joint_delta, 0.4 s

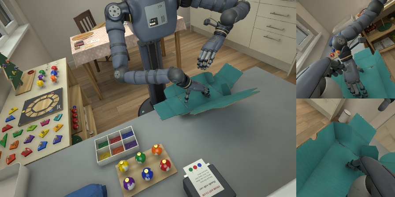R joints 37 17 -50 86 62 -69 -42, 487 20 776, 1 2 -100, 7 100 2, 96, tips 13 -10 124, 21 102 125, 4 107 125, -12 108 121, -28 105 102. L joints 56 52 -59 117 85 -57 -17, 461 97 950, 5 -14 -99, -31 94 -15, 77, tips 15 -2 125, 21 -93 126, 4 -93 126, -13 -94 122, -27 -93 108. Torso joints 686. Base. Camera 1078 -374 1410, -74 17 -65, 36 92 -17

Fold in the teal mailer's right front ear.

R515522518563504459564500t502495498i500507497m500501499r500502499l500504498 L500516519471577483408519t500512499i500489499m500488500r500488500l499491495 B500500500
